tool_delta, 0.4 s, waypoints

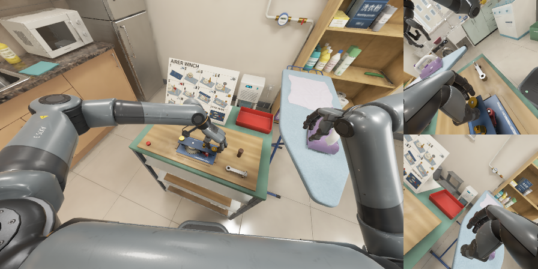R 397 381 307, -1 100 1, 25 0 97, 38, tips 17 19 124, 26 74 125, 6 74 125, -13 40 67. L 57 535 334, -2 100 0, -96 -1 29, 29, tips 17 -24 124, 26 -69 125, 6 -69 125, -13 -41 60. Camera 615, 0 79 61, 100 0 0

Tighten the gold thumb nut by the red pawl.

R499500501500500500501t500500500i500500500r500500500 L502496499502501424501t500501500i500500500m500501500r500501505
